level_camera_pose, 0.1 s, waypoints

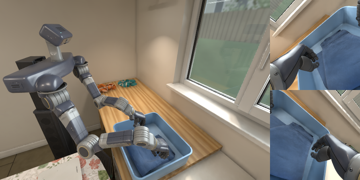R 121 625 446, 0 100 2, 90 0 44, 6, tips 15 35 124, 21 56 126, 4 57 125, -13 57 122, -28 59 109. L 33 622 642, 2 100 -3, -93 1 -38, 6, tips 15 -36 124, 21 -57 125, 4 -56 125, -12 -57 122, -27 -59 109. Base. Camera 1542, 0 46 89, 100 0 0
R530656362500600502590500544006t500500500i500500500m500500500r500500500l500500500 L508656411502600497407501462006t500500500i500500500m500500500r500500500l500500500 B500500500

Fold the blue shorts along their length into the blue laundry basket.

R523659359496600498590504543003t500503500i500498499l500501500 L501658408501600497407500462002t500496499i500502500m500501500r500499500l500499500 B500500499
